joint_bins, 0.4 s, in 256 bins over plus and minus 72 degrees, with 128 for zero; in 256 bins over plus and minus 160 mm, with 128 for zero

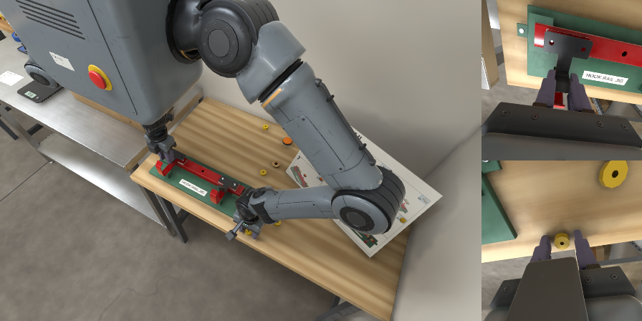R joints -15 59 -75 105 3 -45 81, 17 -290 17, -1 0 -100, 0 -100 0, 42. L joints -3 38 -71 116 -38 -76 -68, 87 102 101, 0 0 -100, 0 -100 0, 24. Torso joints 715. Base. Camera -300 -445 917, 51 30 -81, 50 -87 -1

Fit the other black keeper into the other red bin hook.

128 128 128 128 128 128 128 113 134 128 120 124 134 132 127 0 128 128 128 128
